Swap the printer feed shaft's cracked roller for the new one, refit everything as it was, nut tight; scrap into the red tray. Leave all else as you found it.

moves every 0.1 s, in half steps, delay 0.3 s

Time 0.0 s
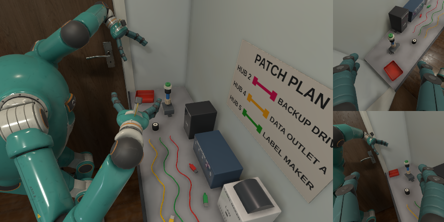C539 R475590380496507600597526502126t500425646i512574647m488574647e432642300 L460587486563573475440526424126t500575645i512426647m488426647e418551426

hold
R500494500 L500494500
R498480500e504488506 L498480500e508504501
R498464500500500498500e503474512 L498462500500500498500e512498503
R498450500e503460512 L498448500e508486503
R498442500500500498500e505452508 L498440500500500498500e504476504
R498444498e504452506 L498442498e498470502
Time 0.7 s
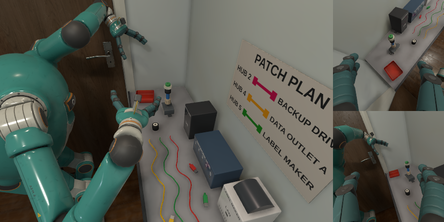C539 R475586379497506600597525502126t500425646i512574647m488574647e433641301 L459583485564573476440526424126t500575645i512426647m488426647e419551426

R498452498e498456506 L498452498e496468502
R500460500500500500500e491458507 L498460500e494468500
R500458500e491454507 L500456500502500498500e490464501
R500458500e490454505 L500458500e486462499
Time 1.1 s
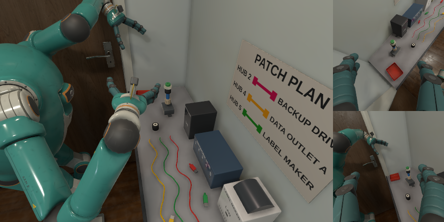C539 R474574379497506600597524502126t500425646i512574647m488574647e434631303 L459571485564572476441527424126t500575645i512426647m488426647e420546427

R500462500e488456505 L500464500500500500500e486466503
R502472500e484458505 L502474502e486470505
R504484500500500502500e480464504 L504486502500500504500e484476505
R506502502498500504500e484480503 L506504502498500504500e494496506
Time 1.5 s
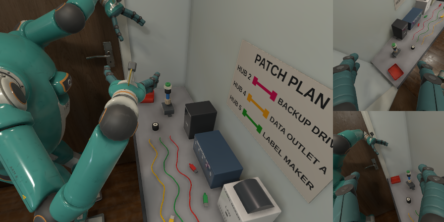C539 R474565379496506600597524502126t500425646i512574647m488574647e433621304 L459561485565572476441528425126t500575645i512426647m488426647e417538427

R504510502e494496500 L506512502
L504510500500500502500
hold
hold
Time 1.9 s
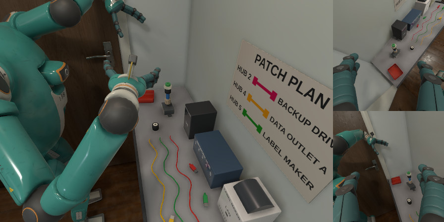C539 R475563380496507600597525502126t500425646i512574647m488574647e429613305 L459560485563573475440526424126t500575645i512426647m488426647e415533428

E501501
E511516
E530544
E551574
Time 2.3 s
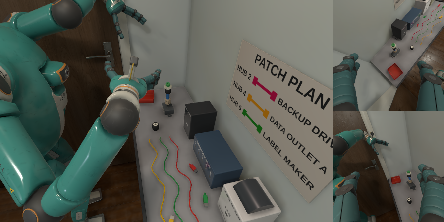C539 R475563380496507600597525502126t500425646i512574647m488574647e429614305 L460560485563574475440526424126t500575645i512426647m488426647e415535428

E563592
R500498500 E561589
E544564
hold
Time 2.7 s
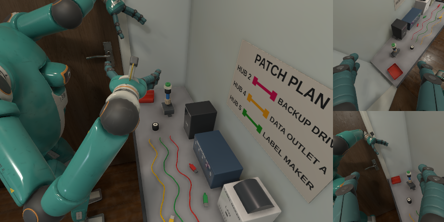C539 R475563380496507600597525502126t500425646i512574647m488574647e429614305 L460560485563574475440526424126t500575645i512426647m488426647e415535428

hold
hold
hold
hold
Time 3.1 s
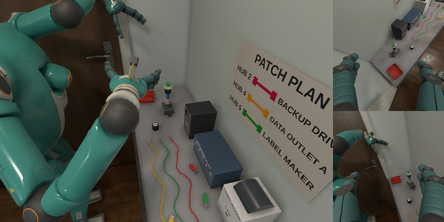C539 R475563380496507600597525502126t500425646i512574647m488574647e429614305 L460560485563574475440526424126t500575645i512426647m488426647e415535428

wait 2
B500499500
B500496500
B500492500
B500488500
B500485500
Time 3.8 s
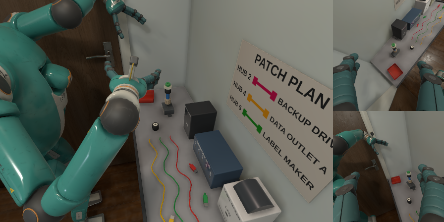C539 R475563379496507600597525502126t500425646i512574647m488574647e430614304 L460560485563573475440526424126t500575645i512426647m488426647e416534427

B500481500
B500478500
B500475500
B501473500
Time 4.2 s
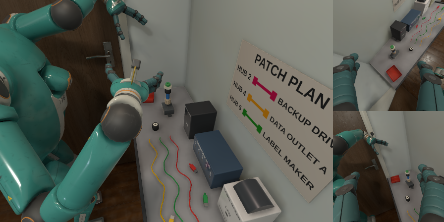C539 R477563374496507600597525502126t500425646i512574647m488574647e431614301 L462560480563573475440526424126t500575645i512426647m488426647e417534423

B501470500
B500467500
B500466500
B500464500
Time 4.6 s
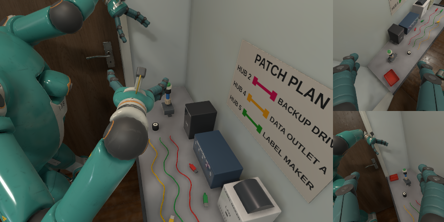C539 R482563363496507600597525502126t500425646i512574647m488574647e436614288 L466560468563573475440526424126t500575645i512426647m488426647e422534410

B500463500
B500462500
L500500500 B501461500
B501461501
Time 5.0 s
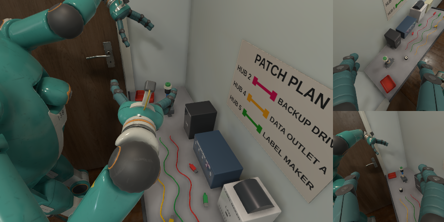C539 R487563350496507600597525502126t500425646i512574647m488574647e440614277 L471560456563573475440526424126t500575645i512426647m488426647e426534400

B500461501
B500462500
B500463500
B500464500
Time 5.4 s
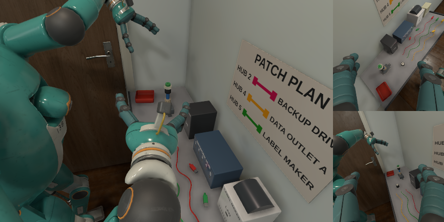C539 R493563334496507600597525502126t500425646i512574647m488574647e447614262 L478560440563574475440526424126t500575645i512426647m488426647e433534384

B500465500
B501467500
B501470500
B500473500
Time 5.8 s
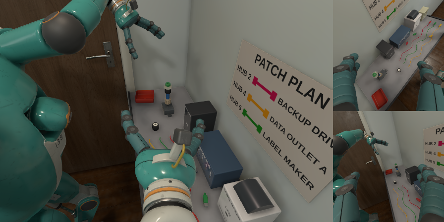C539 R499563319496507600597525502126t500425646i512574647m488574647e453614247 L483560425563573475440526424126t500575645i512426647m488426647e439534369

B500475500
B500478500
B500481500
B500484500
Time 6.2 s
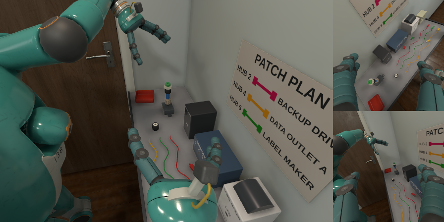C539 R504563306496507600597525502126t500425646i512574647m488574647e459614232 L489560412563574475440526424126t500575645i512426647m488426647e445534355

B500488500
B500492500
B500495500
hold
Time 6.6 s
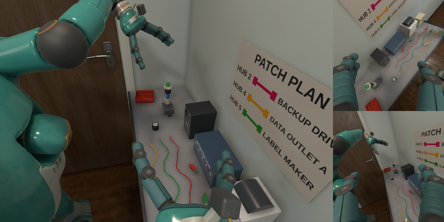C539 R507563300496507600597525502126t500425646i512574647m488574647e461614225 L491560406563574475440526424126t500575645i512426647m488426647e447534348

hold
hold
E507498
E530492
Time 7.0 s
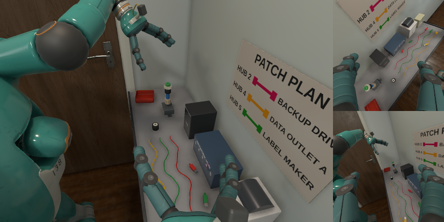C539 R507563299496507600597525502126t500425646i512574647m488574647e462614224 L492560404563574475440526424126t500575645i512426647m488426647e448534347

E562482
E592473
E606469
E599471
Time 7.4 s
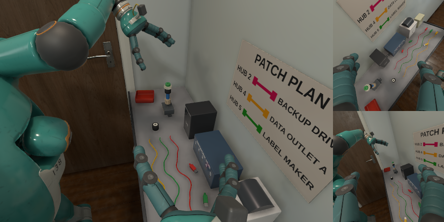C539 R507563299496507600597525502126t500425646i512574647m488574647e462614224 L492560405563573475440526424126t500575645i512426647m488426647e448534347

E571480
hold
hold
hold
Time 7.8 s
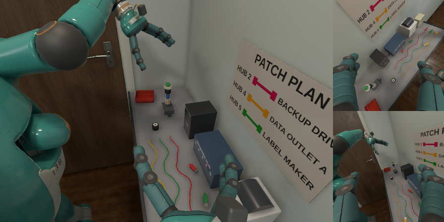C539 R507563299496507600597525502126t500425646i512574647m488574647e462614224 L492560405563573475440526424126t500575645i512426647m488426647e448534347

hold
hold
hold
hold
hold
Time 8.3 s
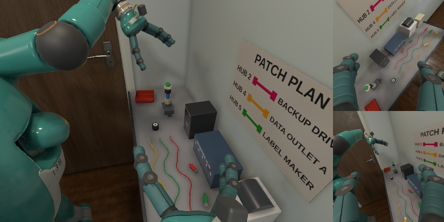C539 R507563299496507600597525502126t500425646i512574647m488574647e462614224 L492560405563573475440526424126t500575645i512426647m488426647e448534347

L501500502502500499500
L501498504504502499500
L500496507506502498500
L501494509506502498500
L502492511511502498500e503508505
L503492515513504498500e506510506
L503490515515506497500e505508504
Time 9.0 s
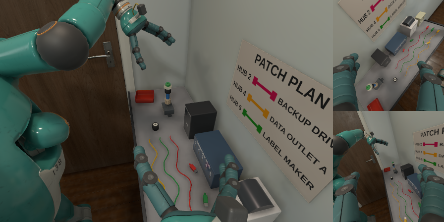C539 R507563299496507600597525502126t500425646i512574647m488574647e462614224 L492559406564574477440529426126t500575645i512426647m488426647e448534347

L502490518518506498500e507510510
L503482519522506497500e504510507
L505484521522508497500e506512506
L506484523525508498500e507512510
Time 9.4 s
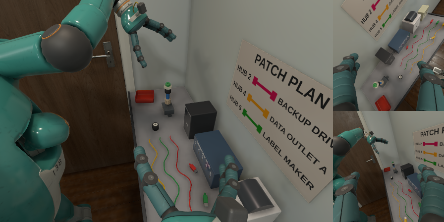C539 R507563299496507600597525502126t500425646i512574647m488574647e462614224 L492557409564575483437539432126t500575645i512426647m488426647e449536349

L505482525528510498500e507514507
L504478524531510499500e507514510
L504478524532512500500e509516513
L506474523534514501500e508518512
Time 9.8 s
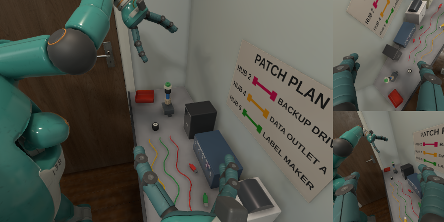C539 R507563299496507600597525502126t500425646i512574647m488574647e462614224 L493554414565576492435550443126t500575645i512426647m488426647e450538350

L507476524537514501500e508520512
L506472523539514500500e508520512
L509472520541516504500e509524513
L510470518543518507500e509524513
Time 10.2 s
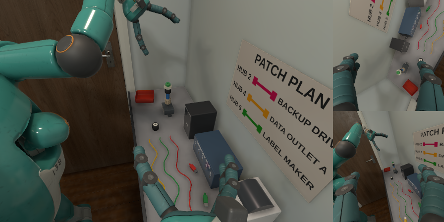C539 R507563299496507600597525502126t500425646i512574647m488574647e462614224 L495548420564576507429562467126t500575645i512426647m488426647e452543353

L510470515546518508500e508526512
L511472512548520511500e508530512
L512470507549522513500e506530513
L514470503551522514500e505530514
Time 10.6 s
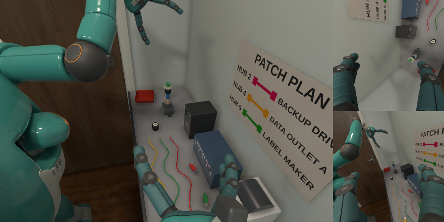C539 R507563299496507600597525502126t500425646i512574647m488574647e462614224 L496542424563575521425565493126t500575645i512426647m488426647e453546355

L517472500553522518500e505534514
L520474494553522522500e505534514
L523478487556524525500e505536514
L527480482557526527500e505540514
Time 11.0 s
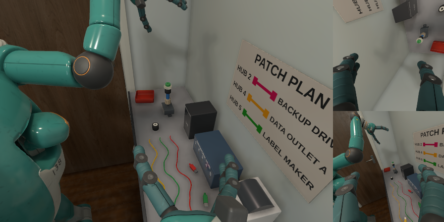C539 R507563299496507600597525502126t500425646i512574647m488574647e462614224 L499536426561570538420553529126t500575645i512426647m488426647e455553358

L528484477558526529500e502542513
L530490470558526533500e499542513
L533494463559526537500e498542511
L537504458561528541500e498546511
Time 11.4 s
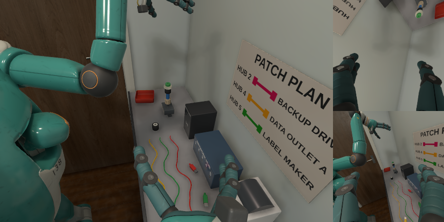C539 R507563299496507600597525502126t500425646i512574647m488574647e462614224 L504531423556562555422519559126t500575645i512426647m488426647e456560361

L540512452562528542500e496550512
L540518444562528545500e493548512
L542528440562526550500e491548511
L542538438563526551500e489550512
